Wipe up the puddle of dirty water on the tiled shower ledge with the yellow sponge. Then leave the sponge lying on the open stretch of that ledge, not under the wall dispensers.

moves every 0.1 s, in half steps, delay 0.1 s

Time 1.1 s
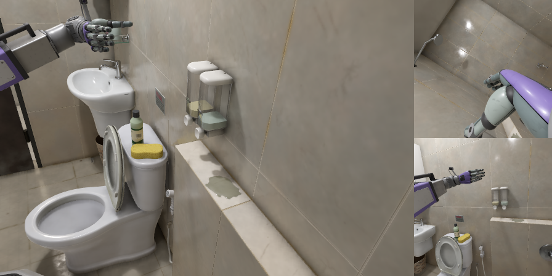C533 R442554459596483480480498402093t515490622i521603619m504605623r487605619l472601598e383575480

hold
R500508504495498502500t500504500i500497501m500496500r500496500l500498501
R503520512487494505500t500505500i500496501m500495500r500495500l500497502
R504538524475490510500i500496501m500495500
R507552532466486515500t500504500i500499500m500499500r500498500l500498501
R509562540459484516500t500514502i500494502m500497501r500499500
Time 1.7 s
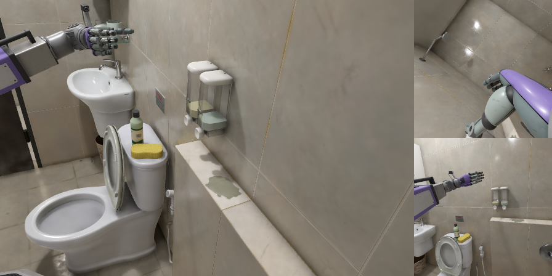C533 R443560463598485487485485402089t515495622i521599620m504600623r488600620l472599600e381580480

R510568543455482518500t500501500i500501500m500499500
R511570546453480519500t500497499i500501500
R508572546450478520500i500502500
R510572547450478520500
R510572547452478521500t500499500
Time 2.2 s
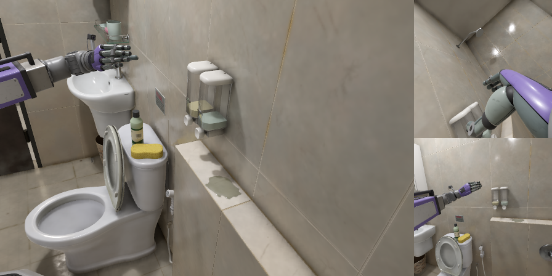C533 R446578475600500506505446416087t515497622i521599621m504599623r488600620l472598600e377598477

R510572547453478519500
R507572546451478518500
R507574546449478517500
R506574547451478518500
R506576547452476517500
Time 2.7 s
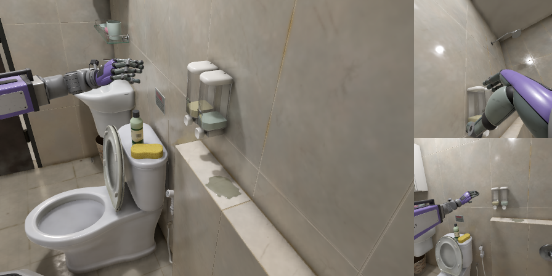C533 R448598488596521519528419449088t515496622i521599621m504599623r488600620l472598600e374611473

R506578547450476516500
R504580546448476515500
R502578546451476514500
R502580546451476514500
R502580546450476511500
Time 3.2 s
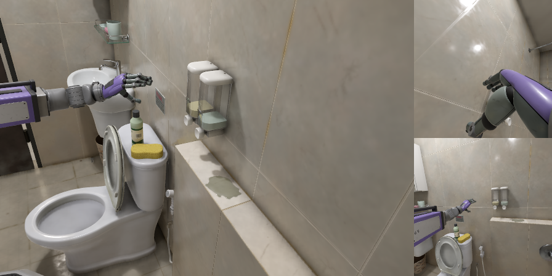C533 R449619500587542524545411495088t515496622i521599621m504599623r488600620l472598600e374620470

R501584547449474509500
R500582545452472508500
R499584544452472508500
R499584544451472505500
R499586542452472503500
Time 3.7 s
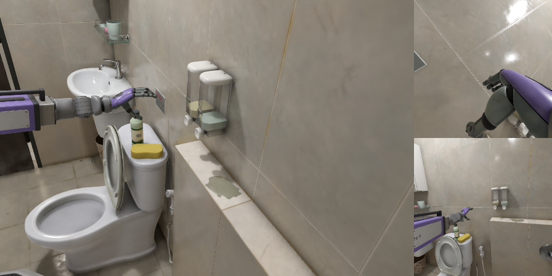C533 R449642512579558520546422543088t515496622i521599621m504599623r488600620l472598600e378628471

R499586542452470503500
R500586540454468502500
R500586540455468500500
R499590538455468500500
R497590538456466499500
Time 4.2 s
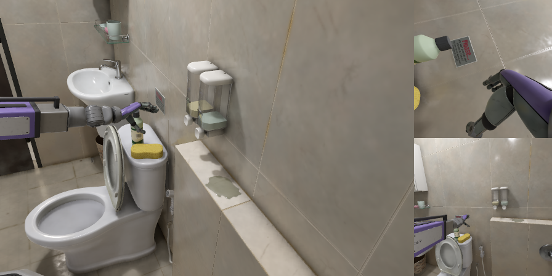C533 R448665523575565514529449581088t515496622i521599621m504599623r488600620l472598600e385637475

R498588537457464497500
R498590537460462496500
R498586532463464498500
R495578529468468498500
R495558520475474497500
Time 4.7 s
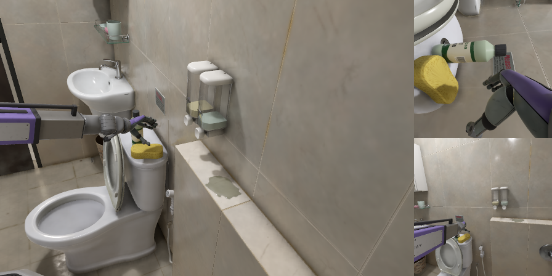C533 R447688532573567513500482598088t515496622i521599621m504599623r488600620l472598600e394648482

R496540513483482498500
R497524505491490500500
R499510502
hold
hold
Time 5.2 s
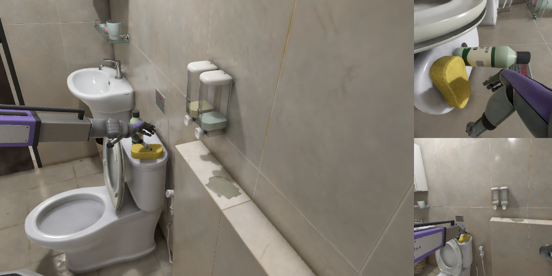C533 R447696535572568514488493599088t515496622i521599621m504599623r488600620l472598600e398653485

hold
hold
R498496499
hold
hold
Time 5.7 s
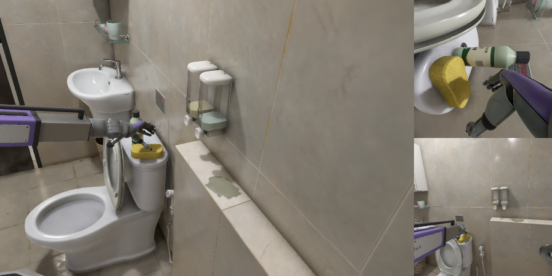C533 R447696535572568514488493599088t515496622i521599621m504599623r488600620l472598600e398653485

R501498498
hold
hold
R499514511
R498532521500498500500
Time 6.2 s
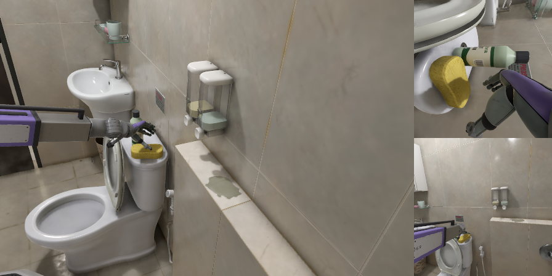C533 R447696535572568514489492599088t515496622i521599621m504599623r488600620l472598600e398653485

R498548528
R498552526
R498554517
R499550506
R498542499
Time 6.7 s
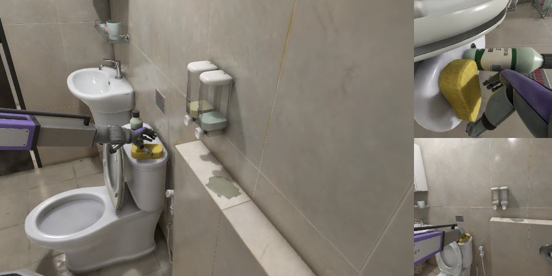C533 R447708540572568514488493599088t515496622i521599621m504599623r488600620l472598600e399663491

R498534499
R498518499
hold
R501500498
Ri501499500
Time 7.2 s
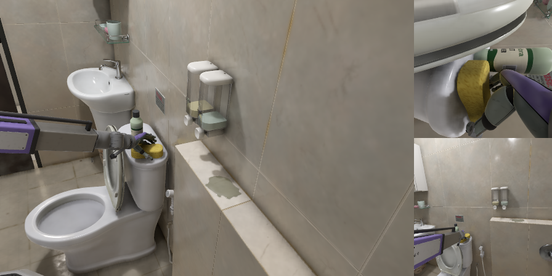C533 R446714540572568514488492599088t515496622i521599620m504599623r488600620l472598600e399670491

hold
Rt500503500i500497501m500497500r500497500l500501500
Rt500507500i500494502m500493500r500494500l500499501
Rt500510500m500490500r500491500l500496502
Rt500511500i500492502m500489500r500490500l501493503
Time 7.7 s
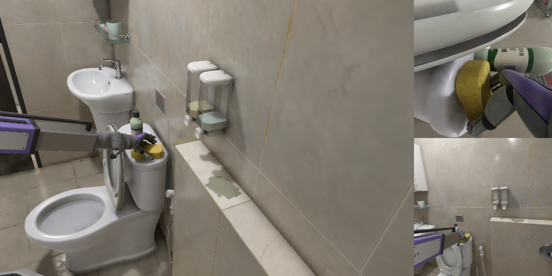C533 R447715540572568514488492599079t515500622i521596621m504594623r488595620l472598601e399670491

Rt500511500i500491501m500489500r500489500l501491504
Rt500510500i500489501m500488500r500489500l500492503
Rt500507500i500489501m500488500r500489500l500493503
Rt500496500i500489501m500490500r500496500l500492502
Ri500494500m500494499r500495500l500491502
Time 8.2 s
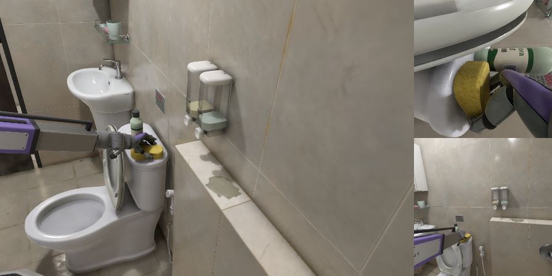C533 R447714540572568514488492599062t515506622i521584623m504582623r488579620l472586605e399670491

Ri501495500m500495499l500497501
Ri501494500l500499500
Rt501515500i500498500m500495499l500498500
Rt501529497i499491499m500492498
Rt502540493i499485498m500488497
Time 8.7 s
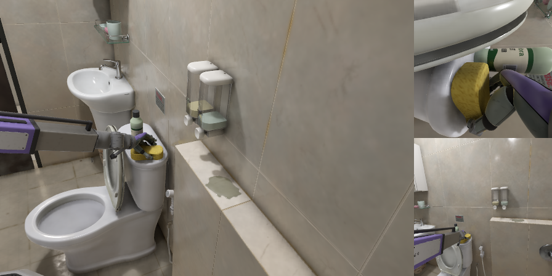C533 R447714540572568514488493599059t515504623i521580623m504578623r488576620l472579607e399670491

R500490500t503538491i500481498m501485497r500495500l500496501
R501472498t503532491i500481497m501484497r500493500l500493501
R502452496t502527491i500482497m500485497r500492500l500492501
R506440492t501522493m500486498r500492500l501492500
R514432485t500515496i500489498m500489498r500493500l501493500
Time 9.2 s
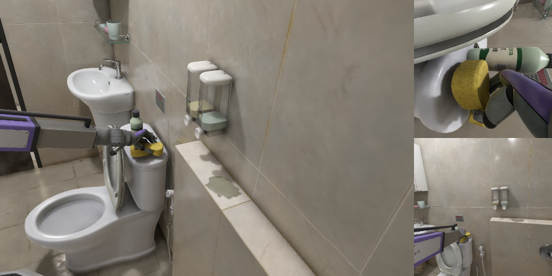C533 R447708540572568514488493599030t516524621i521571622m504569622r488569620l472570608e399665491

R525428472t500510498i500492499m500490499r500493499l500494500
R530426466t500508499i500494500m500492499r500494499l500495500
R531434464t500507499i500495500
R526448470t499508499i500495500r500497500
R520462477t499508498r500497500l500499500
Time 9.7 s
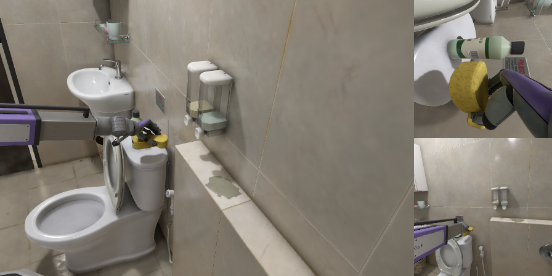C533 R454691533572568514488493599038t516515622i521571623m504567624r487562619l473562608e404650485

R512476486t499509499i500495499m501493498
R505488494t499509499i500496499
Rt499508499
Rm500493498
Rt499509499
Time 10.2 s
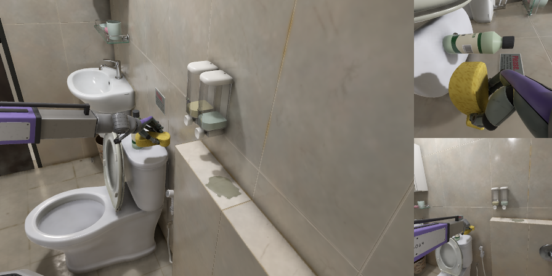C533 R456687531572568514488493599042t516512623i521572623m504567624r487560620l472562608e406646482

R499496497t499508499
R496486485i500496500m500493498
R495472469
R494456448503498499500
R496444436
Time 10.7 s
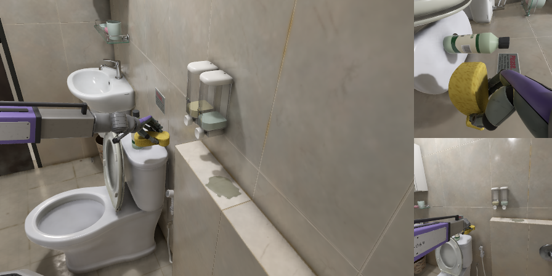C533 R455684527572568514488492599044t516511623i521573623m504567625r487560620l472562608e405644479

R496434422503500499500m500493498
R497432416503500499500
R501432411504500497500
R505434407
R508436406503502499500
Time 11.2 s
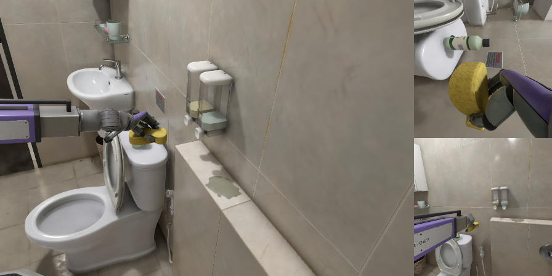C533 R455667506573566517486490599044t515511623i521573623m503568625r487560620l472562608e403631461

R511440405503502499500
R517444406502502496500
R522446406502504496500
R527450404501506498500
R531454404501506498500
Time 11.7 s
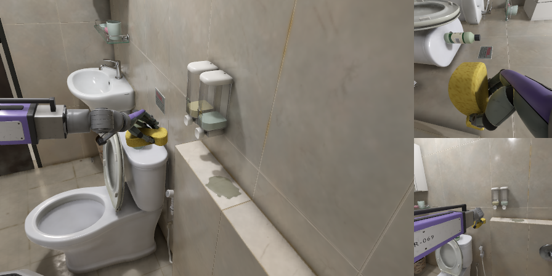C533 R459652482575564517488488599044t515511623i521573623m503568625r487560620l472562608e403620440

R536460404499508497500
R541462407499510497500
R547466405499512497500
R553470406499512497500
R556478409498512499500
